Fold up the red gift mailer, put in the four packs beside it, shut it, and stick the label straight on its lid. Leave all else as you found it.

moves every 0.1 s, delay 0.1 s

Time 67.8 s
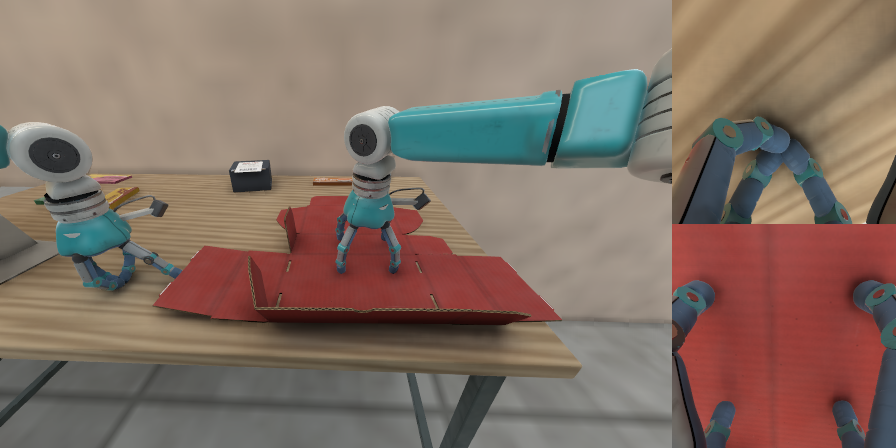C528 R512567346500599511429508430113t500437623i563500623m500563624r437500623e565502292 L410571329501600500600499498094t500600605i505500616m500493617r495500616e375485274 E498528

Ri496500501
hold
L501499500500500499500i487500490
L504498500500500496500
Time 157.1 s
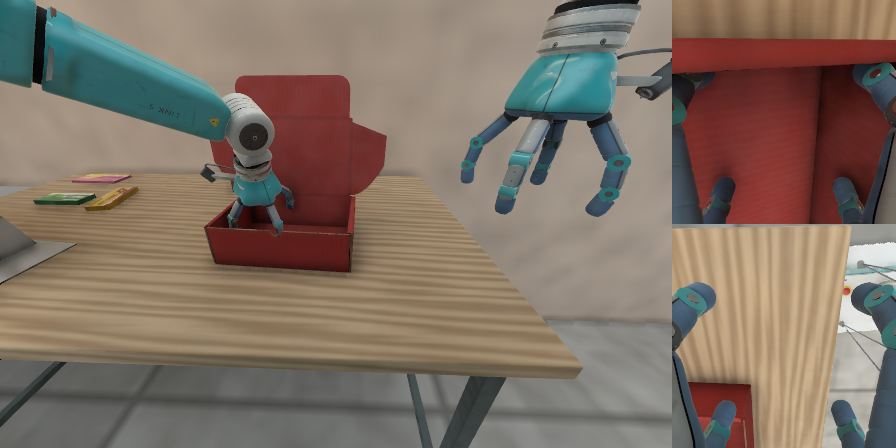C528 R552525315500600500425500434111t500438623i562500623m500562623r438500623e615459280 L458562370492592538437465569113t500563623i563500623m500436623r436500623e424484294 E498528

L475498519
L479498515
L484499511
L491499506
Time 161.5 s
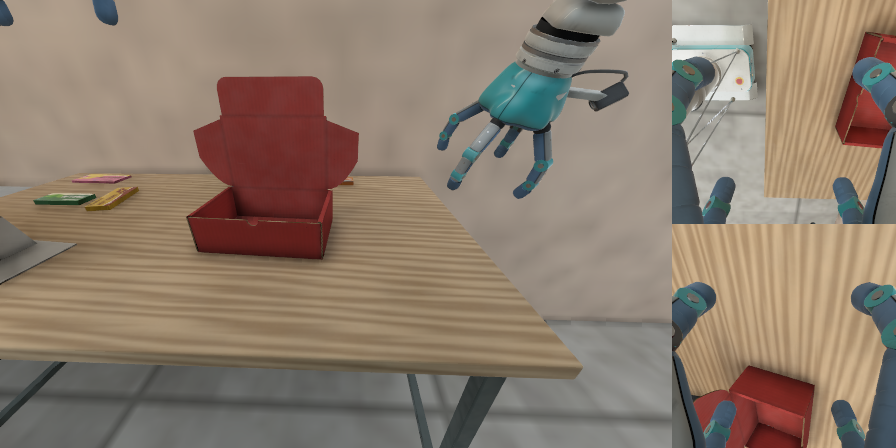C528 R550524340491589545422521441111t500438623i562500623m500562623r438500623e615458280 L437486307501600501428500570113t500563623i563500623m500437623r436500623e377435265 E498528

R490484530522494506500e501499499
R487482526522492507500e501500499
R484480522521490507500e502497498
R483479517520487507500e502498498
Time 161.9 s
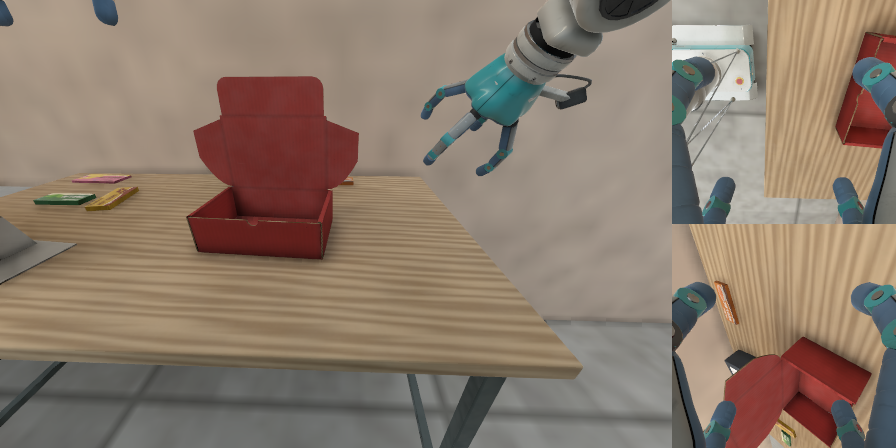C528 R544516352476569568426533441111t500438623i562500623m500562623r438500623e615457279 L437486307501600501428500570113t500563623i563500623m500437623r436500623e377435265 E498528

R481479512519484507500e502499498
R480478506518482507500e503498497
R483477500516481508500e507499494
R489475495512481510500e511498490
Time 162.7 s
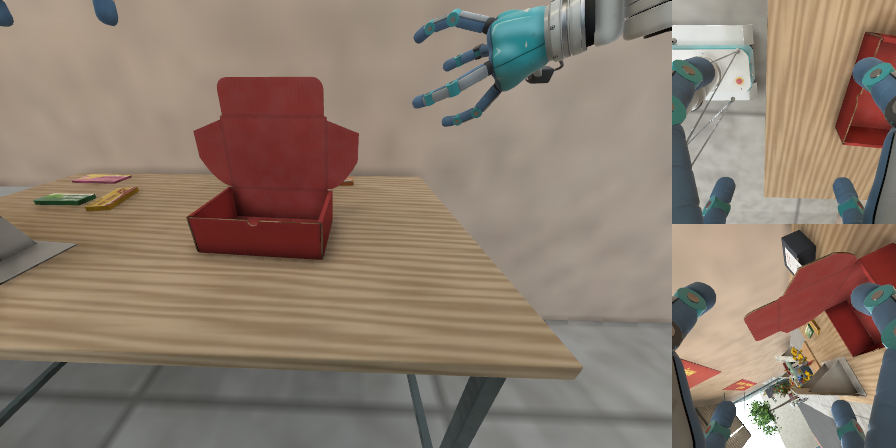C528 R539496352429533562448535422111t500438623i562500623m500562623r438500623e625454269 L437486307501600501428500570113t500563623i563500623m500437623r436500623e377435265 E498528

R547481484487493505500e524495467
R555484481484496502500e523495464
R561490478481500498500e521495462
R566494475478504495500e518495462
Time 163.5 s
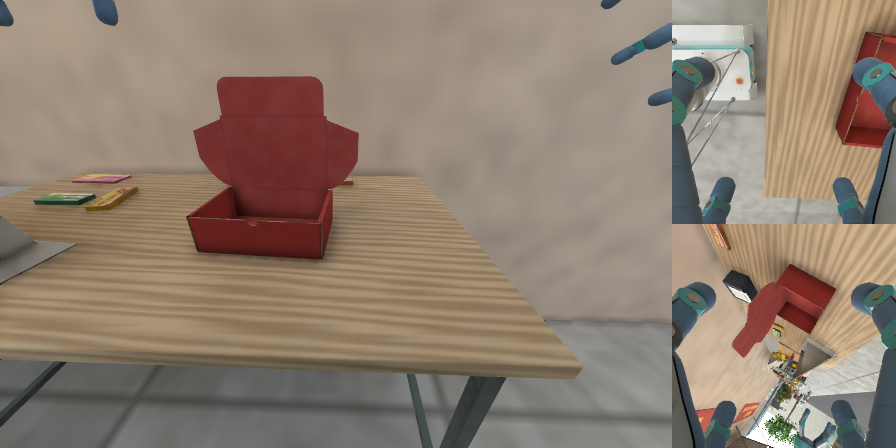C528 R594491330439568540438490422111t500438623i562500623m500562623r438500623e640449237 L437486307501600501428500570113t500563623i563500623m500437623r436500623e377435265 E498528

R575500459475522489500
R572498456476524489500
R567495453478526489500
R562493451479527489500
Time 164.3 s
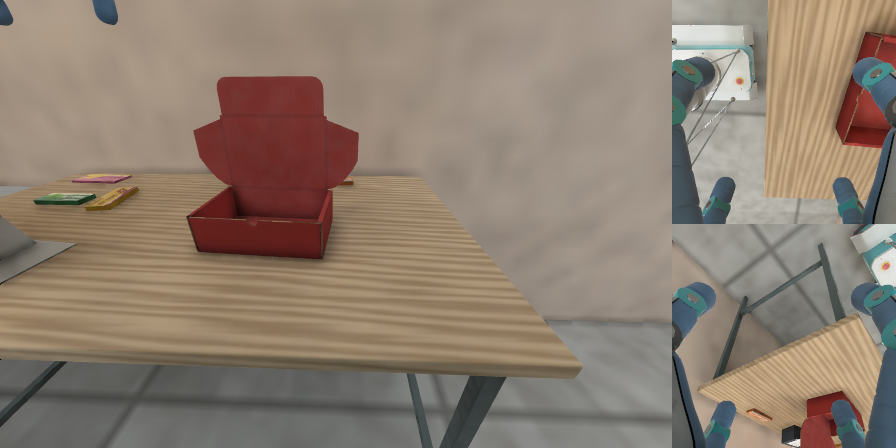C528 R649487290487598515401487497111t500438623i562500623m500562623r438500623e641446211 L437486307501600501428500570113t500563623i563500623m500437623r436500623e377435265 E498528

R529489462489520493500
R523490467491518494500
R518492473493514496500
R513494480495510497500
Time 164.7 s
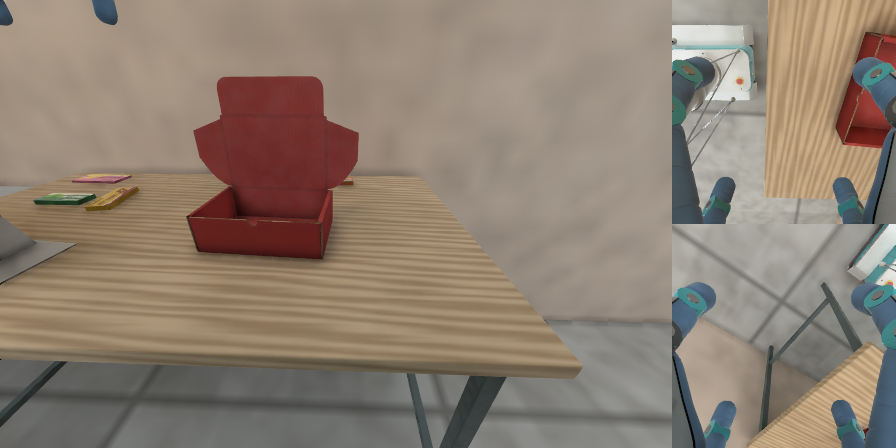C528 R660483275498600503403497525111t500438623i562500623m500562623r438500623e639445205 L437486307501600501428500570113t500563623i563500623m500437623r436500623e377435265 E498528

R508496487497507498500
R503497493498504499500
hold
hold
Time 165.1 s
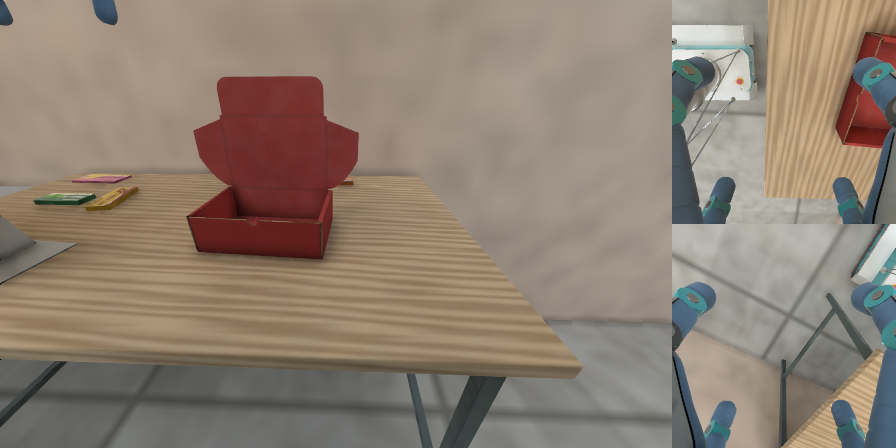C528 R662482271500600500405500532111t500438623i562500623m500562623r438500623e639444204 L437486307501600501428500570113t500563623i563500623m500437623r436500623e377435265 E498528

R500499500
hold
B501500502
B502500511
B505500525
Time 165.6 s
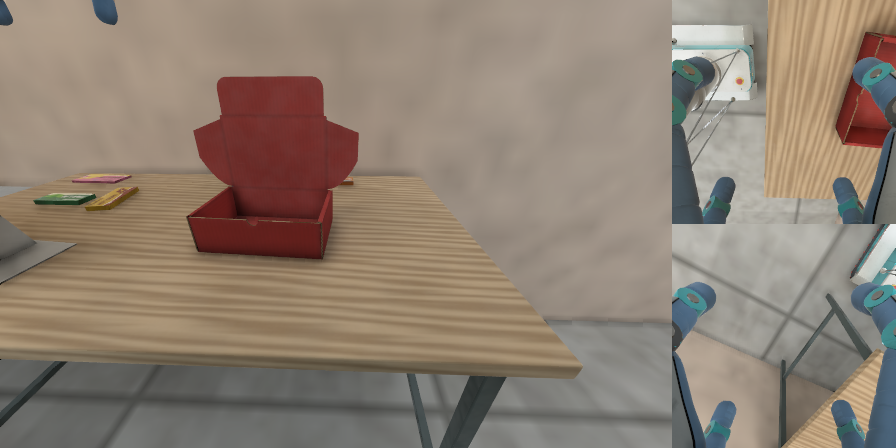C528 R662482271500600500405500531111t500438623i562500623m500562623r438500623e639444205 L437486307501600501428500570113t500563623i563500623m500437623r436500623e377435265 E498528

R499499501 L499499499 B508501540
B511502552
R499499502 L498500500 B513502561
B514503567
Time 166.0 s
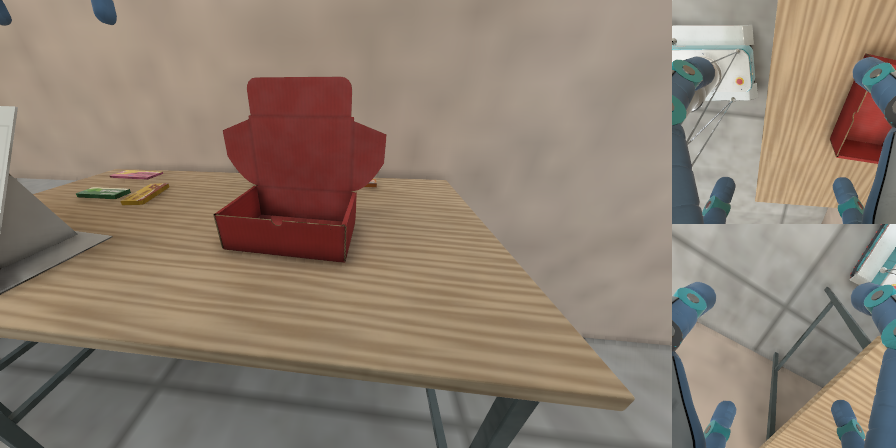C528 R661482272500600500405500531111t500438623i562500623m500562623r438500623e639444209 L437486307500600501428500570113t500563623i563500623m500437623r436500623e376435263 E498528

R500499500 B515505570
B516507569
B516509564
B516511556
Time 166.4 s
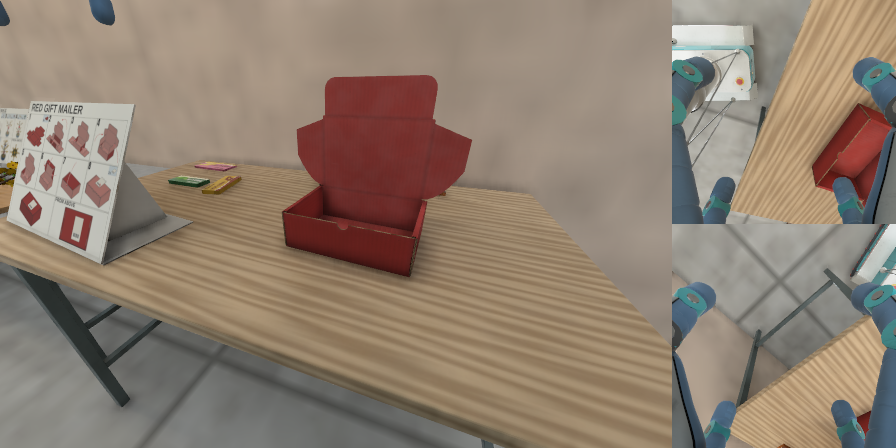C528 R661482272500600500405500531111t500438623i562500623m500562623r438500623e639444209 L437486307501600501428500570113t500563623i563500623m500437623r436500623e376435262 E498528

B515513549
B513515538
B511516528
R500499498 B509517518
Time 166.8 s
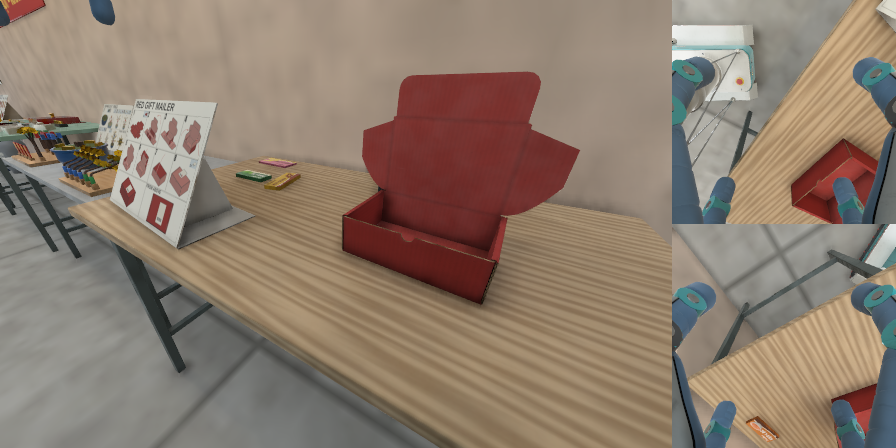C528 R661482272500600500405500531111t500438623i562500623m500562623r438500623e639444206 L437486307501600501428500570113t500563623i563500623m500437623r436500623e376435264 E498528

R501499497 L502498500 B507518507
L501498499
hold
hold
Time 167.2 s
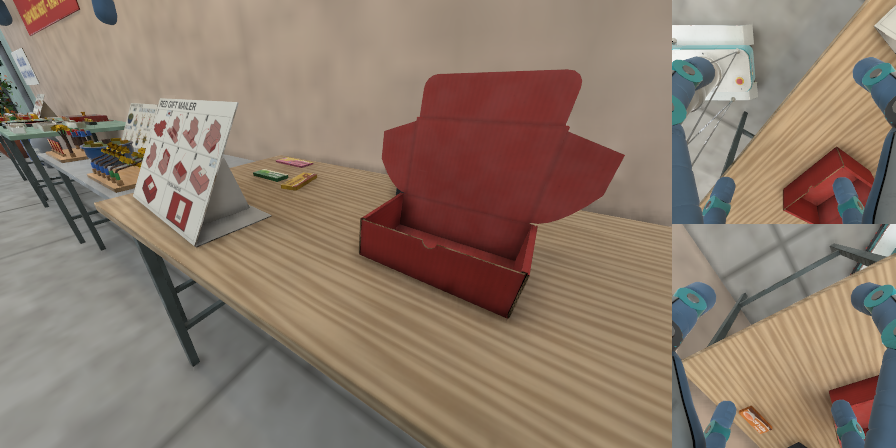C528 R662482271500600500405500531111t500438623i562500623m500562623r438500623e639444203 L437486307501600501428500570113t500563623i563500623m500437623r436500623e377435265 E498528

hold
hold
hold
hold
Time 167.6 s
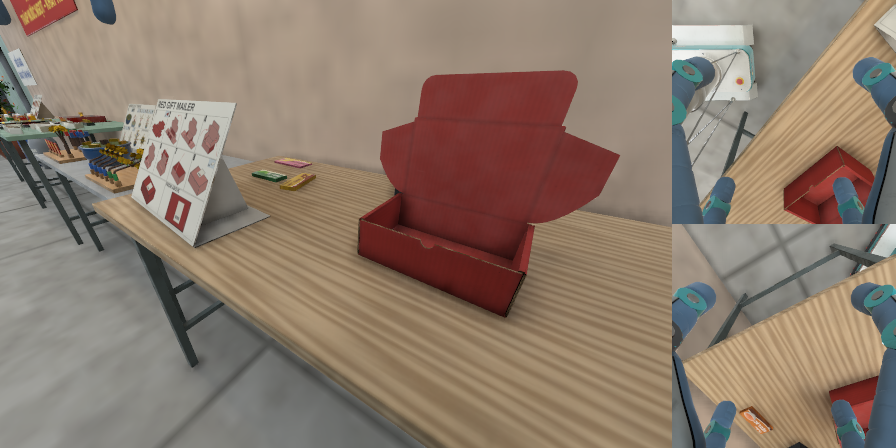C528 R662482271500600500405500531111t500438623i562500623m500562623r438500623e639444204 L437486307501600501428500570113t500563623i563500623m500437623r436500623e377435265 E498528

hold
hold
L500499500
B501500502
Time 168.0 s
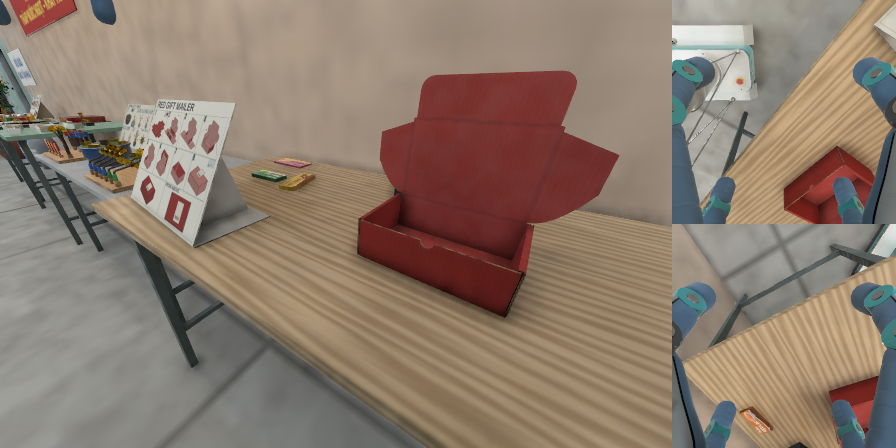C528 R662482271500600500405500531111t500438623i562500623m500562623r438500623e639444204 L437486307501600501428500570113t500563623i563500623m500437623r436500623e377435265 E498528

B507500512
B516500527
R498500505 L498500502 B523501540
R498499505 B530500547
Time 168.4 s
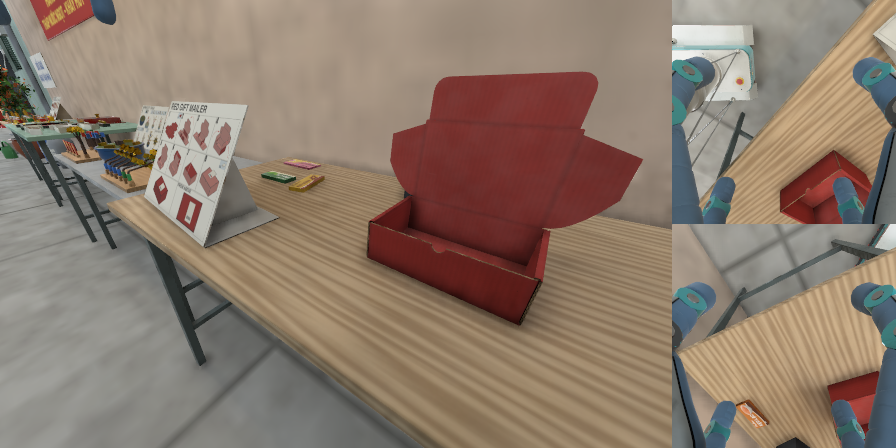C528 R662482271500600500405500531111t500438623i562500623m500562623r438500623e639444208 L437486307501600501428500570113t500563623i563500623m500437623r436500623e376435264 E498528

B535501557
B538502561
B538503562
B537504560
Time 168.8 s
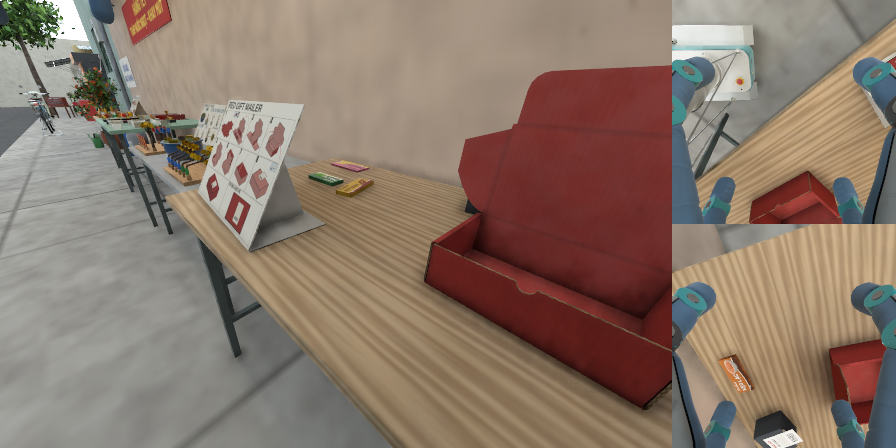C528 R661482271500600500405500531111t500438623i562500623m500562623r438500623e639444211 L437486307501600501428500570113t500563623i563500623m500437623r436500623e375435263 E498528

B534505548
B528507530
B520508516
R501498496 L501498499 B512509500
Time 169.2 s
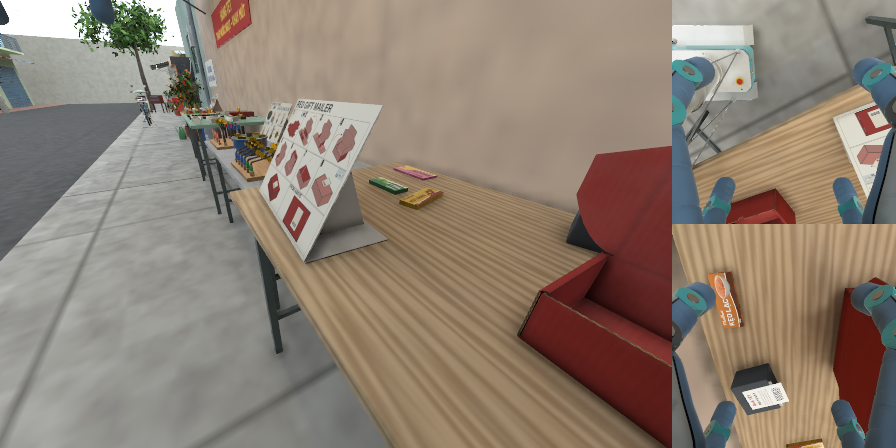C528 R661482272500600499405500531111t500438623i562500623m500562623r438500623e639444206 L437486307501600501428500570113t500563623i563500623m500437623r436500623e377435264 E498528

hold
hold
hold
L499499499
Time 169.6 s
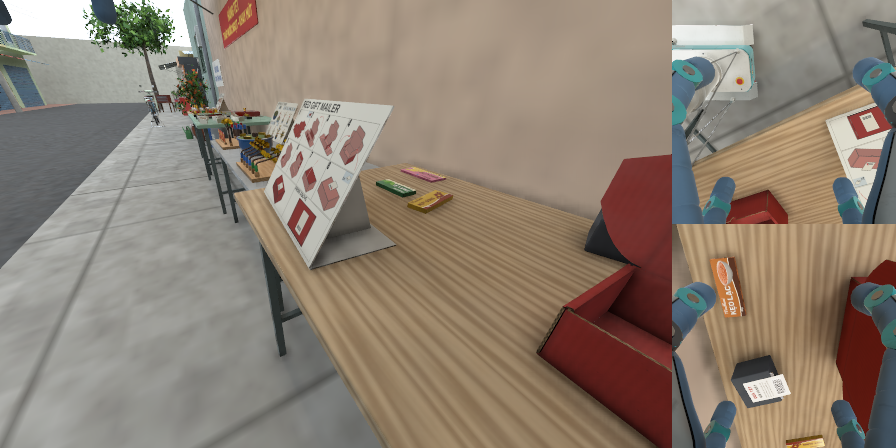C528 R662482271500600500405500532111t500438623i562500623m500562623r438500623e639444204 L437485307501600501428500570113t500563623i563500623m500437623r436500623e377435265 E498528

hold
hold
hold
hold
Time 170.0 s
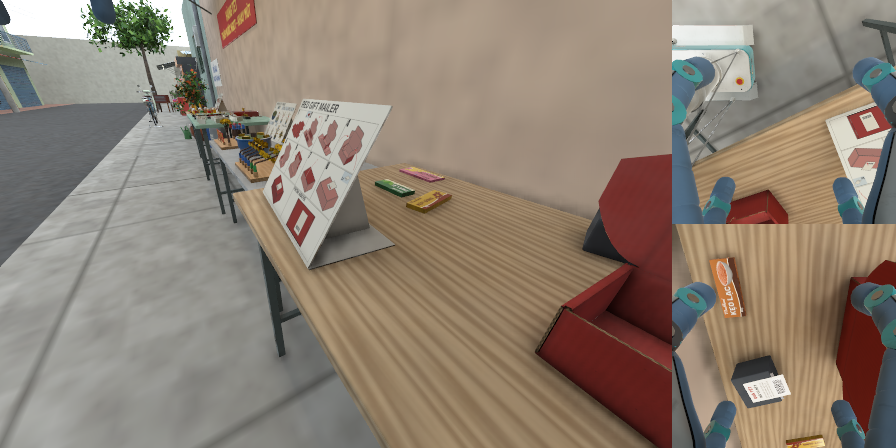C528 R662482271500600500405500531111t500438623i562500623m500562623r438500623e639444204 L437486307501600501428500570113t500563623i563500623m500437623r436500623e377435265 E498528

hold
B500500500
E488500
E462499
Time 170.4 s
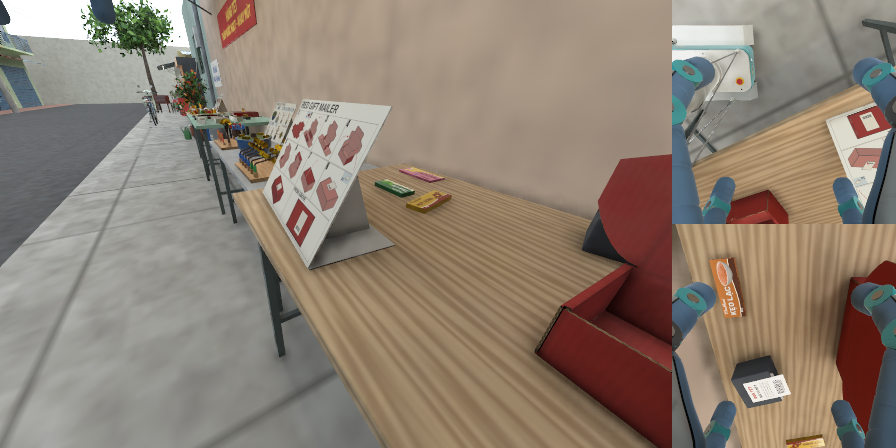C528 R662482271500600500405500531111t500438623i562500623m500562623r438500623e639444204 L437486307501600501428500570113t500563623i563500623m500437623r436500623e377435265 E498528

E428498
E396498
E373497
E364497
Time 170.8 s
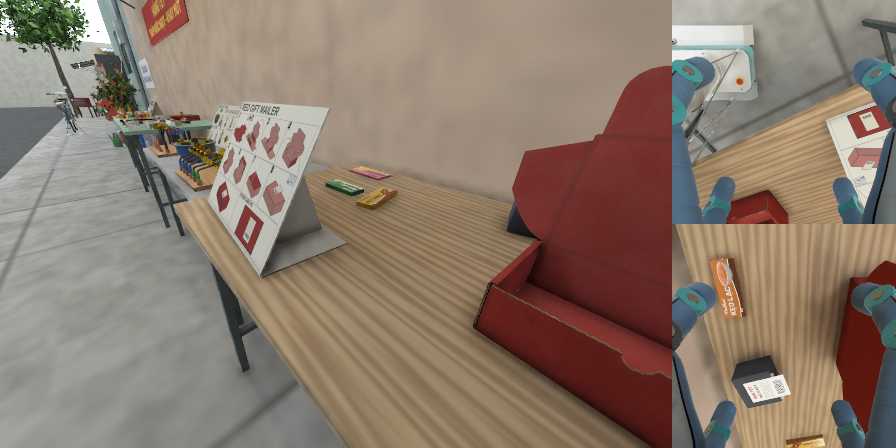C528 R640482320500600500400500500111t500438623i562500623m500562623r438500623e639444249 L415486284500600501410500544113t500563623i563500623m500437623r436500623e371435226 E480528

E369497
E388498
E419498
hold
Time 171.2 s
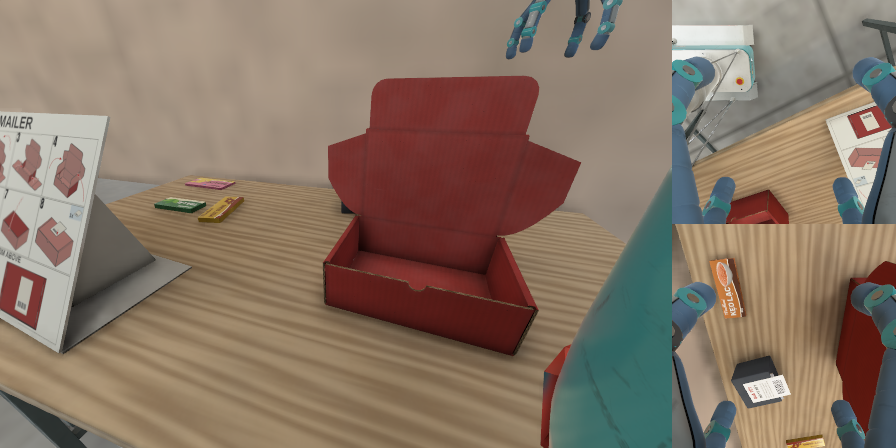C527 R571483380500600500414500449111t500438623i562500623m500562623r438500623e607445318 L397486233500600501400500491113t500563623i563500623m500437623r436500623e389436160 E449527

hold
hold
hold
hold
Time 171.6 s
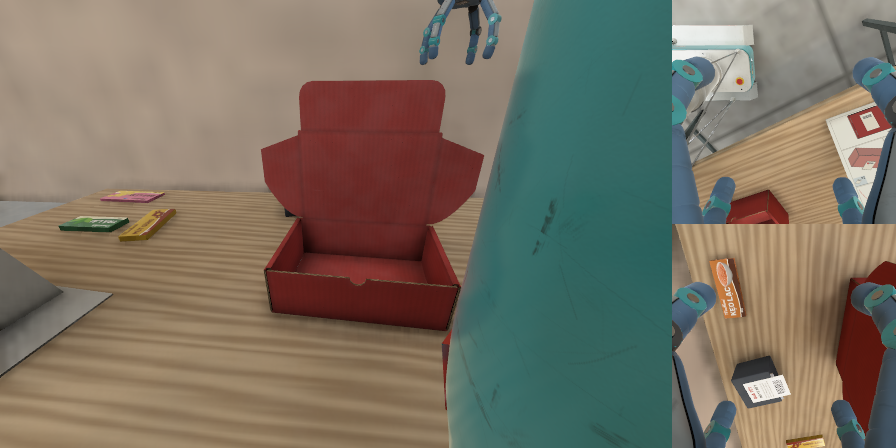C527 R554483387500600500420500440111t500438623i562500623m500562623r438500623e596445330 L397486222500600501402500481113t500563623i563500623m500437623r436500623e397436149 E443527

hold
hold
R498518509500499500500
R496536519500498500500
R495544523500498500500
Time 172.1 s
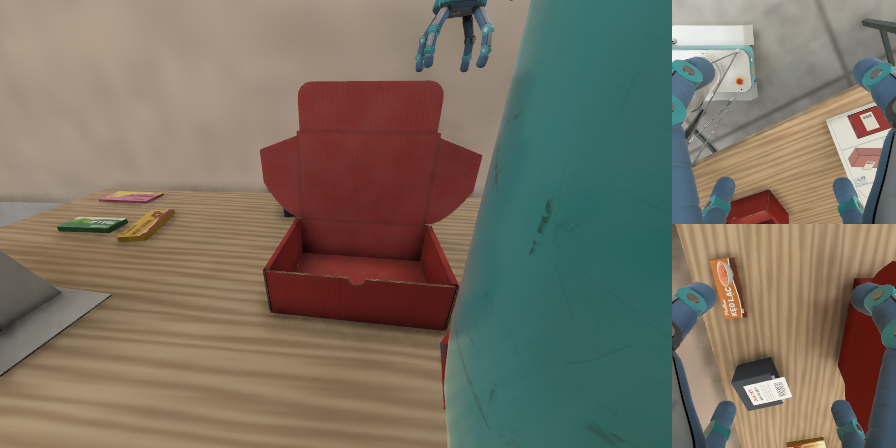C527 R553491391500600499421500438111t500438623i562500623m500562623r438500623e594445332 L397486222500600501402500481113t500563623i563500623m500437623r436500623e397436149 E443527

R495544523501498500500
R496543522501498500500
R496543522500498500500
R496544523500498500500
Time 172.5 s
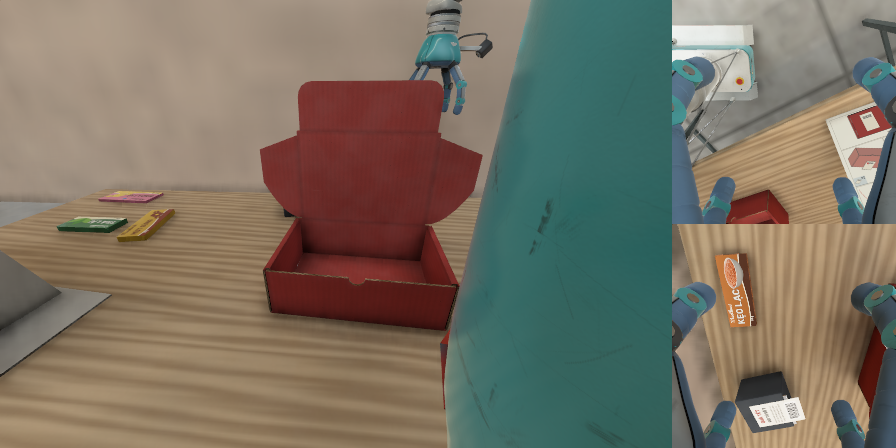C527 R551510400500600499423499436111t500438623i562500623m500562623r438500623e587448339 L397486222500600501402500481113t500563623i563500623m500437623r436500623e397436149 E443527

R495544523501498500500
R495543522501498500500
R495543522501498500500
R495543523501498500500
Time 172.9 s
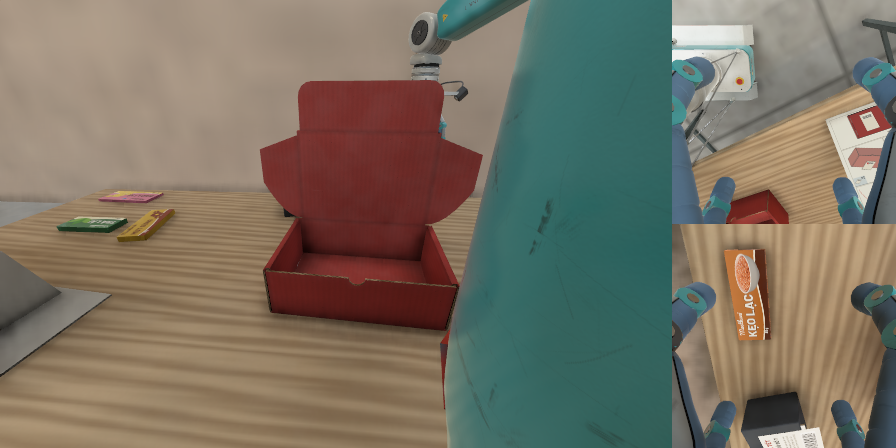C527 R549530410500600499425500434111t500438623i562500623m500562623r438500623e577454347 L397486222500600501402500481113t500563623i563500623m500437623r436500623e397436149 E443527

R495543523501498500500
R496543522501498500500
R496540520501498500500e468532514
R497525512
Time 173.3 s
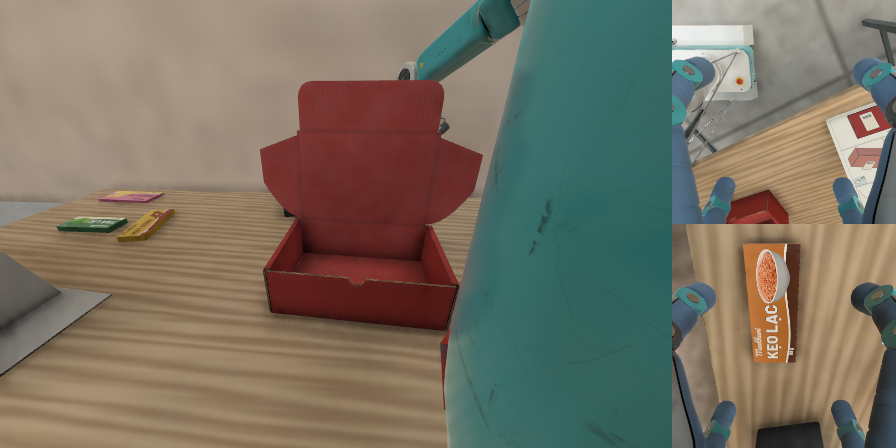C527 R547549420500600500427500431111t500438623i562500623m500562623r438500623e564468355 L397486222500600501402500481113t500563623i563500623m500437623r436500623e397436149 E443527

R499507504
hold
hold
hold
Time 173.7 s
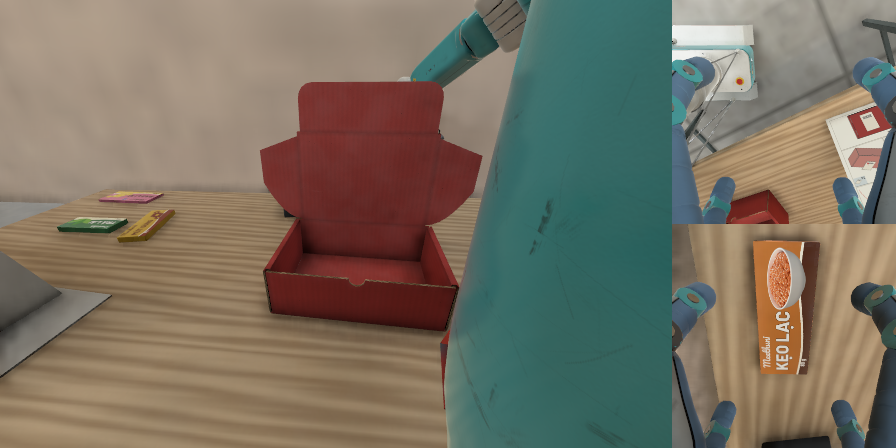C527 R547552421500600500427500431111t500438623i562500623m500562623r438500623e562470356 L397486222500600501402500481113t500563623i563500623m500437623r436500623e397436149 E443527

hold
R500498501
hold
hold
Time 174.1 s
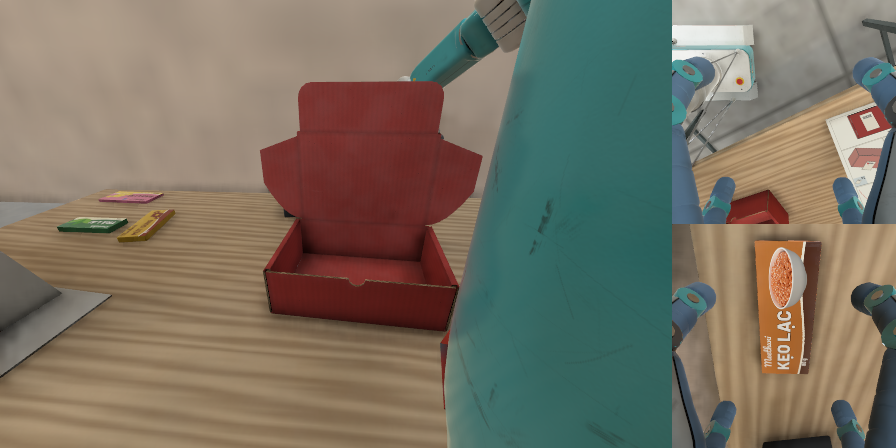C527 R547551421500600500427500431111t500438623i562500623m500562623r438500623e562470356 L397486222500600501402500481113t500563623i563500623m500437623r436500623e397436149 E443527

hold
R500516500
R499532500
R500534500500501500500
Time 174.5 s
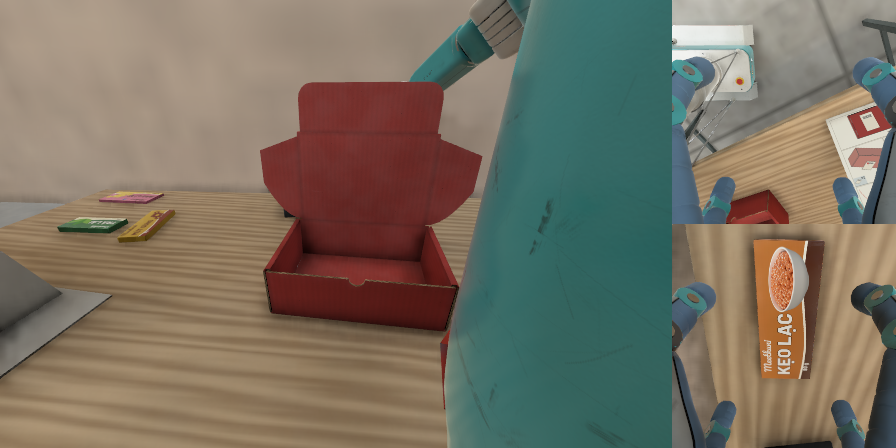C527 R546558421500600500427500431111t500438623i562500623m500562623r438500623e559475356 L397486222500600501402500481113t500563623i563500623m500437623r436500623e397436149 E443527

R500526500
R500521499
R501518499
R501511500
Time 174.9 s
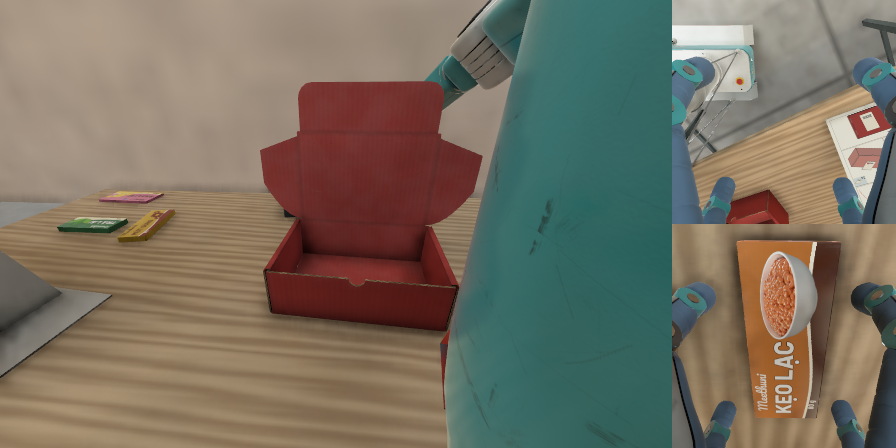C527 R546569421500600500427500432111t500438623i562500623m500562623r438500623e556483356 L397486222500600501402500481113t500563623i563500623m500437623r436500623e397436149 E443527

hold
hold
hold
hold
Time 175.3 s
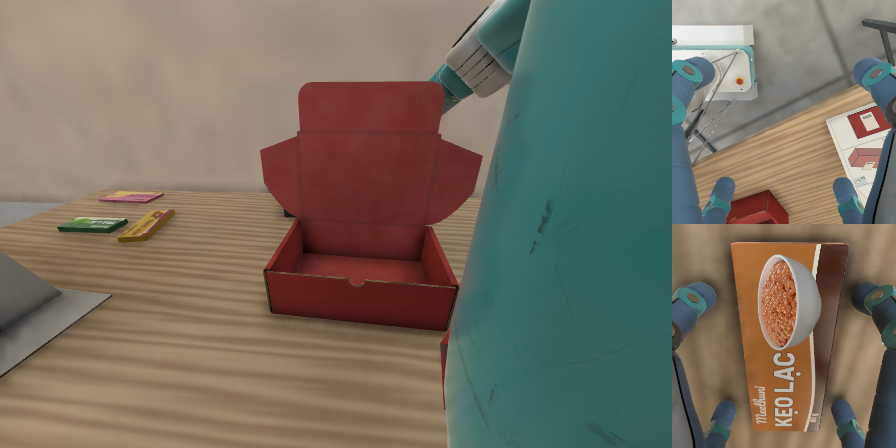C527 R546570421500600500427500432111t500438623i562500623m500562623r438500623e555484356 L397486222500600501402500481113t500563623i563500623m500437623r436500623e397436149 E443527

hold
Rt500505500i495500500m500496500r506500500
hold
Rt500505500m500495500r506500500
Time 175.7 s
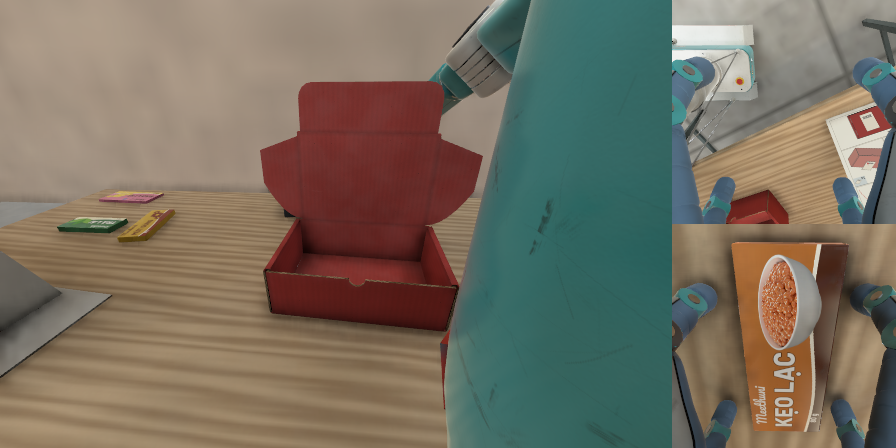C527 R546570421500600500427500432105t500441623i559500623m500559623r442500623e555484356 L397486222500600501402500481113t500563623i563500623m500437623r436500623e397436149 E443527

Ri495500500m500495500r506500500
Rt500502500i495500500m500495500r506500500
Rt500502500i495500500m500495500r506500500
Rt500503500i495500500m500495500r506500500
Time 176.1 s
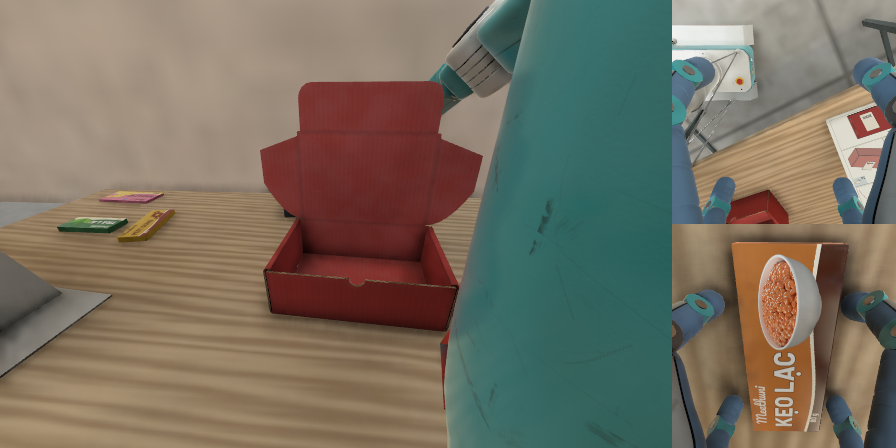C527 R546570421500600500427500432096t500444623i553500623m500554623r448500623e555484356 L397486222500600501402500481113t500563623i563500623m500437623r436500623e397436149 E443527

Rt500504500i495500500m500495500r506500500
Rt500504500i495500500m500495500r506500500
Rt500504500i495500500m500495500r506500500
Rt500504500i495500500m500495500r505500500
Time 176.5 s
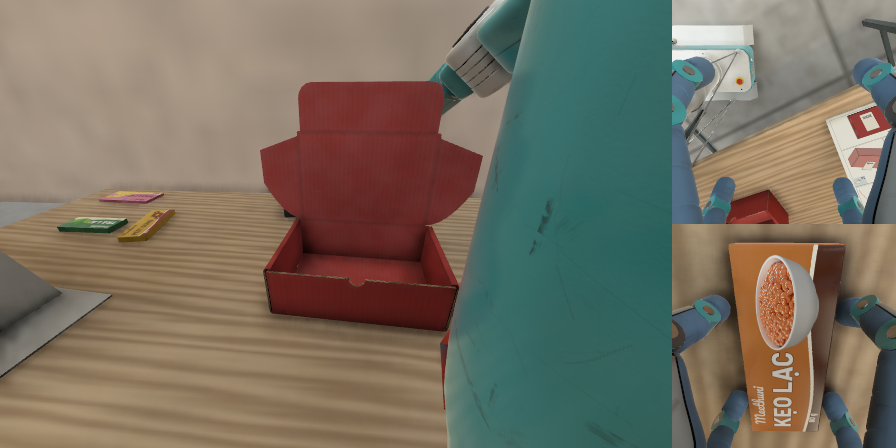C527 R546570421500600500427500432087t500449623i549500623m500549623r454500623e555484356 L397486222500600501402500481113t500563623i563500623m500437623r436500623e397436149 E443527

Rt500504500i499500500m500499500r500500501
Rt500504500i501500500m500501500
Rt500504500i501500500m500501500
Rt500505500
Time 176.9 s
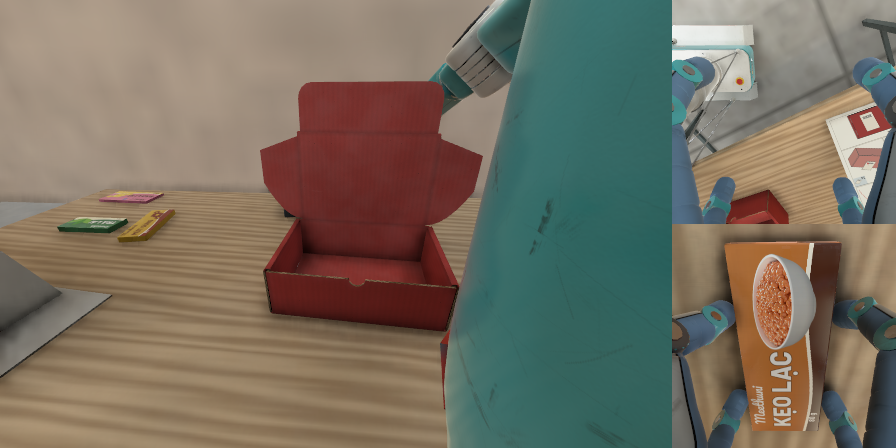C527 R546570421500600500427500432082t500453623i548500623m500549623r454500624e555484356 L397486222500600501402500481113t500563623i563500623m500437623r436500623e397436149 E443527

Rt500501500i498500500m500498500r501500500
Rt500509499i484500498m500484498r515500498
Rt500518497i471500494m500470494r528500493
Rt500525494i464500490m500464490r535500489
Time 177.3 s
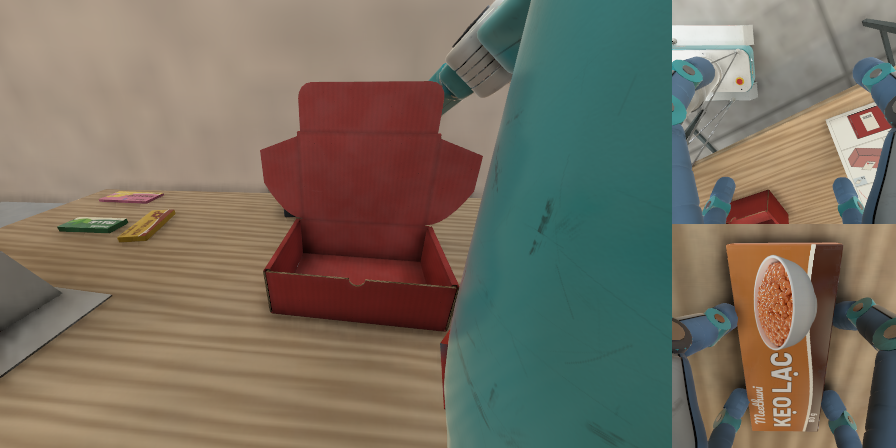C527 R546570421500600500427500432076t500456623i545500623m500545623r456500623e555484356 L397486222500600501402500481113t500563623i563500623m500437623r436500623e397436149 E443527

hold
R500496499
R500492499
R501482500
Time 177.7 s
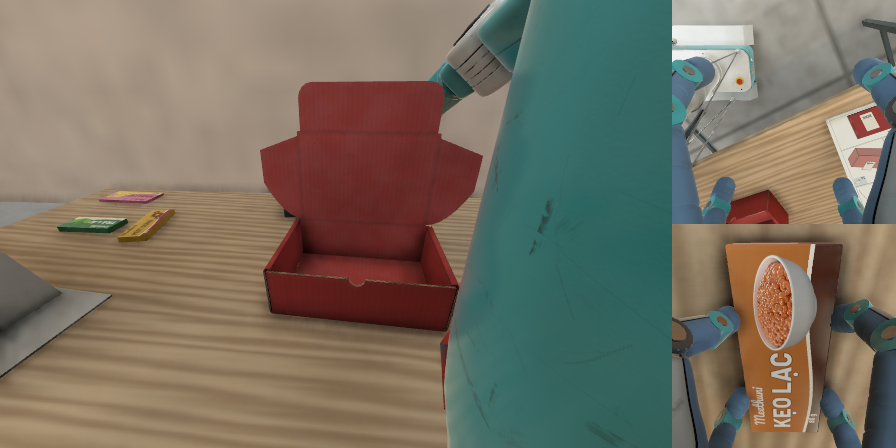C527 R546569421500600500427500432075t500457623i544500623m500545623r457500623e556483356 L397486222500600501402500481113t500563623i563500623m500437623r436500623e397436149 E443527

R501472500
R501473499
R500485499
hold
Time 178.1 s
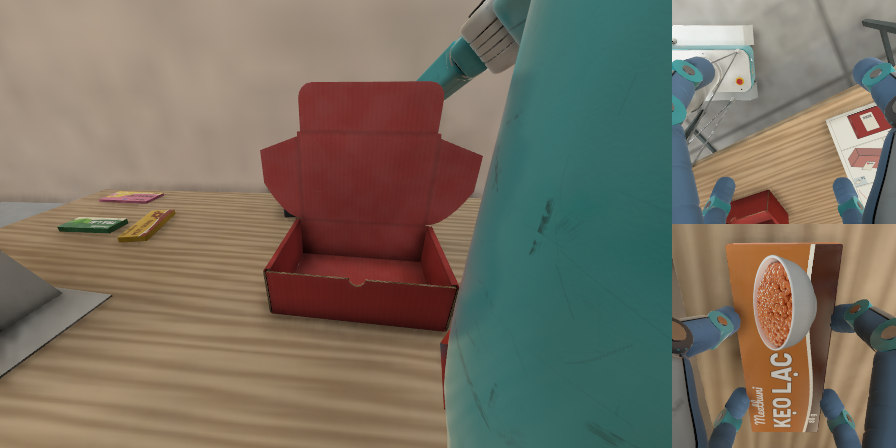C527 R546560421500600500427500432075t500457623i544500623m500545623r457500623e559476356 L397486222500600501402500481113t500563623i563500623m500437623r436500623e397436149 E443527

hold
hold
R501498499
R501495499
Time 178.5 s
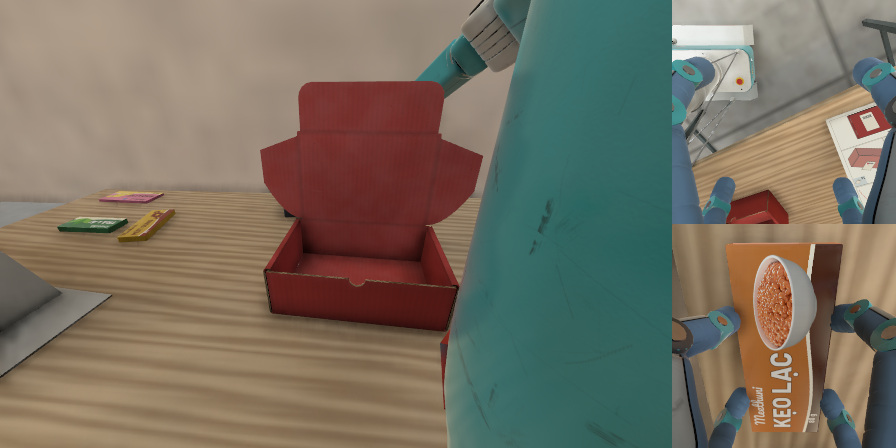C527 R546560421500600500427500432075t500457623i544500623m500545623r457500623e559476356 L397486222500600501402500481113t500563623i563500623m500437623r436500623e397436149 E443527

R500478496
R500459491
R500448489
R500448488499500500500
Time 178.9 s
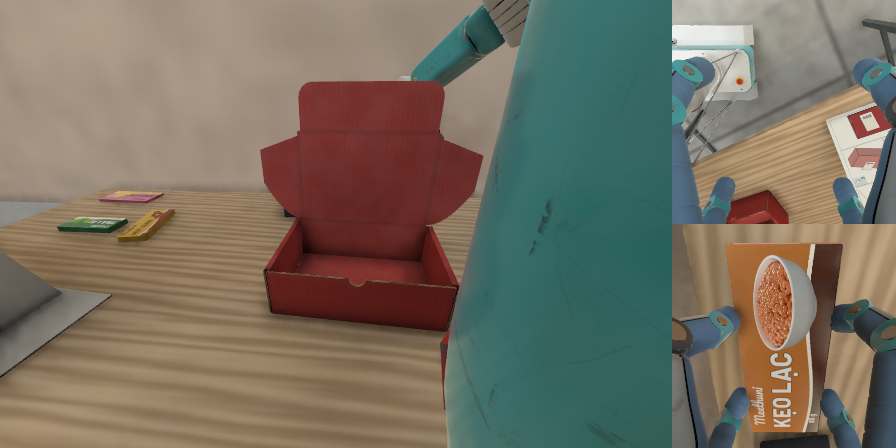C527 R546546418500600501427501432075t500457623i544500623m500545623r457500623e566464354 L397486222500600501402500481113t500563623i563500623m500437623r436500623e397436149 E443527

R499449489
R499450489
R500450489
R500449489
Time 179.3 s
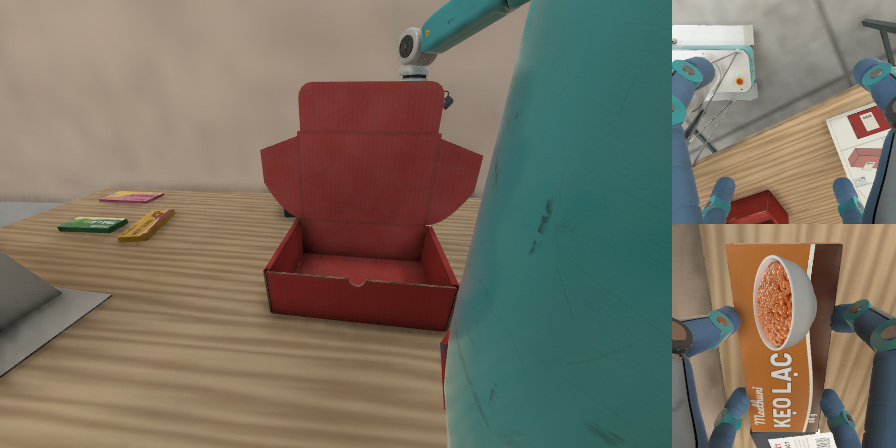C527 R545524414500600500427500432075t500457623i544500623m500545623r457500623e574455349 L397486222500600501402500481113t500563623i563500623m500437623r436500623e397436149 E443527

R500449490
R499450489
R497453485500498500500
R496457481500495500500
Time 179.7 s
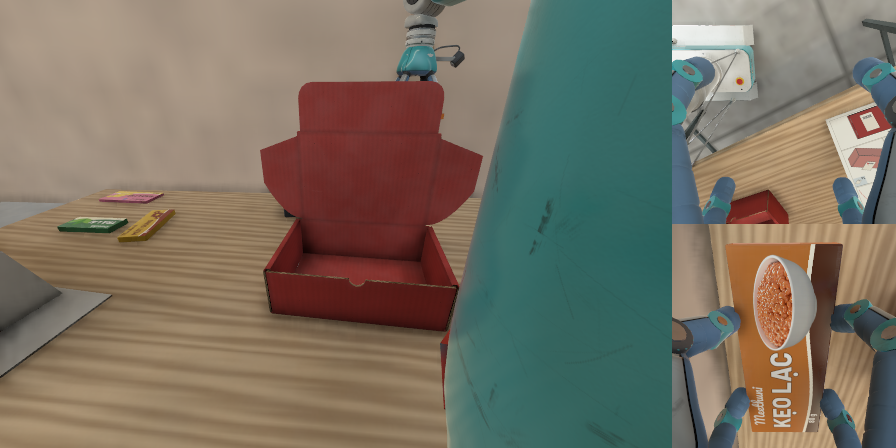C527 R544503409500600500428500431075t500457623i544500623m500545623r457500623e579450345 L397486222500600501402500481113t500563623i563500623m500437623r436500623e397436149 E443527

R493465477499490500500
R491473474499485500500
R489476472500482500500
R488477470500482500500
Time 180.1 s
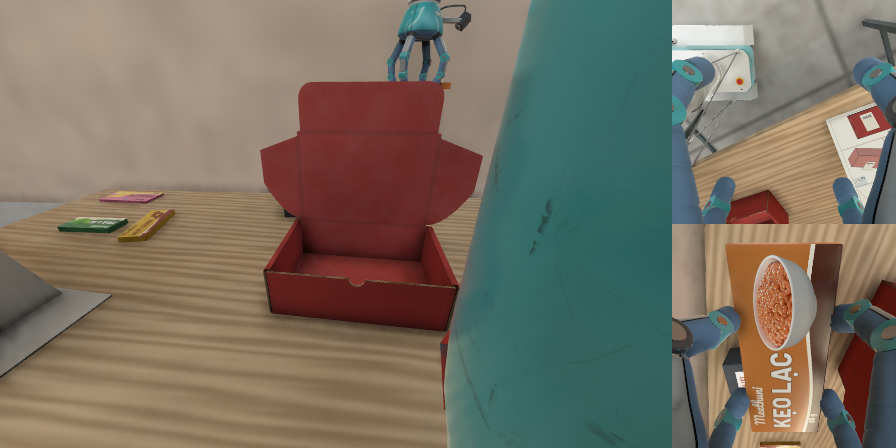C527 R540491398501600500443500418075t500457623i544500623m500545623r457500623e584447341 L397486222500600501402500481113t500563623i563500623m500437623r436500623e397436149 E443527

R488478469500482501500
R489480471500484501500e507502496
R494487482499490500500
R498494494
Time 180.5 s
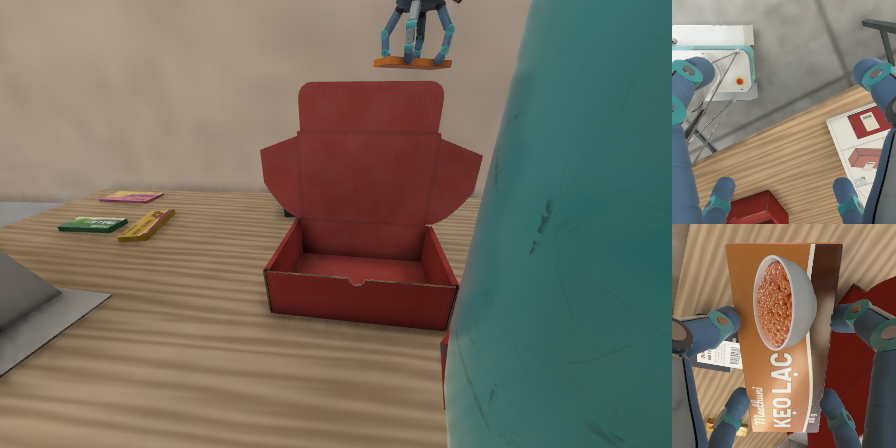C527 R536483387500600500462500407075t500457623i544500623m500545623r457500623e587447339 L397486222500600501402500481113t500563623i563500623m500437623r436500623e397436149 E443527

hold
R500499500500500500500
B500500501
B500500507
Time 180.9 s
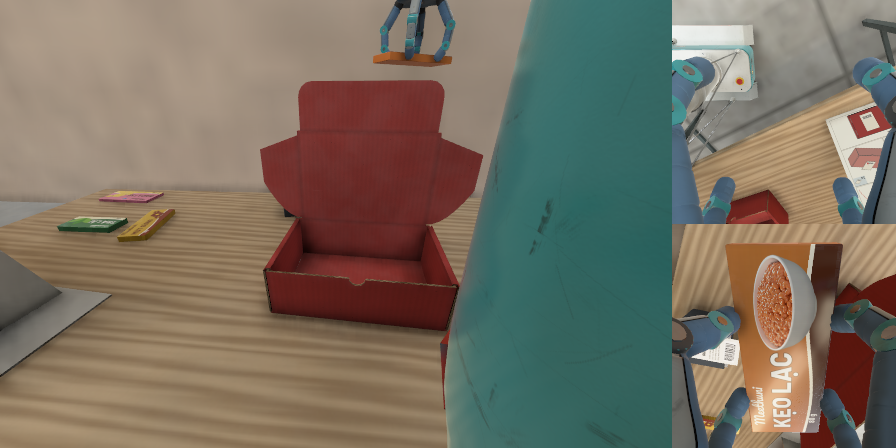C527 R535483387500600500462500407075t500457623i544500623m500545623r457500623e587447339 L397486222500600501402500481113t500563623i563500623m500437623r436500623e397436149 E443527

B499500518
B498500533
R501498499 B498501545
R499498499 L500499498 B498502555
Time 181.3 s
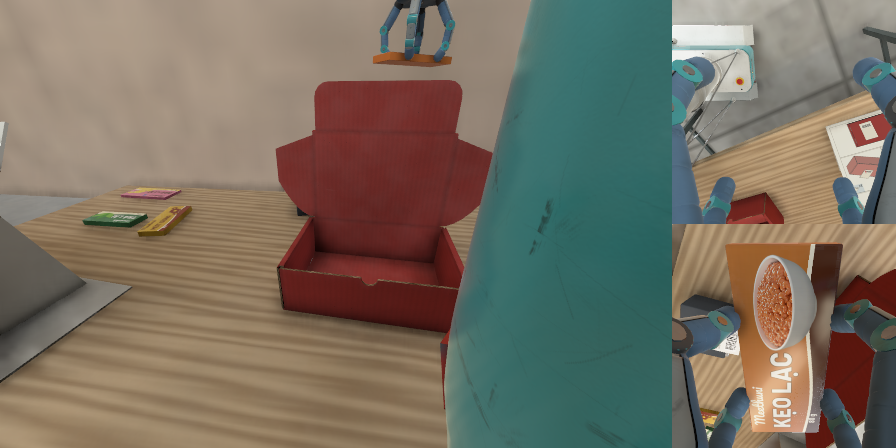C527 R535483387500600500462500407075t500457623i544500623m500545623r457500623e586447339 L397486222499600501402500481113t500563623i563500623m500437623r436500623e397436149 E443527

B497503565
R498499500500499500500 L500499499 B497504573
B497506577
B497508578
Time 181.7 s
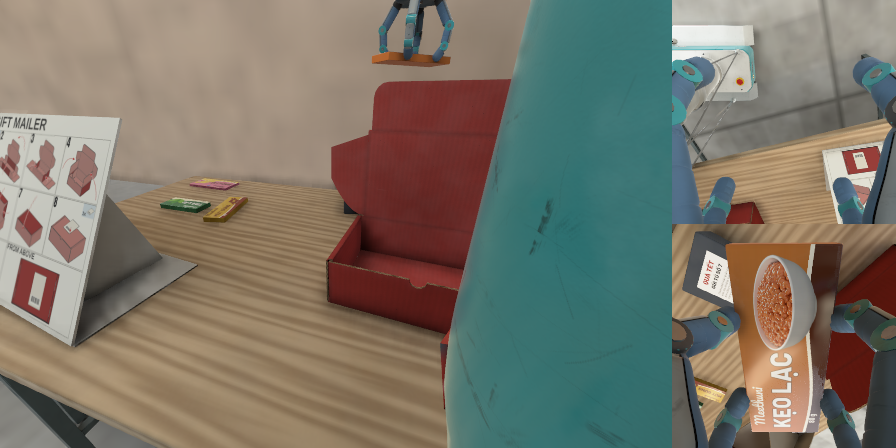C527 R535483387500600500463500407075t500457623i544500623m500545623r457500623e589447337 L397486222500600501402500481113t500563623i563500623m500437623r436500623e395436152 E443527

B497510577
R500498499 L500499499 B496512574
B496514564
B496516556
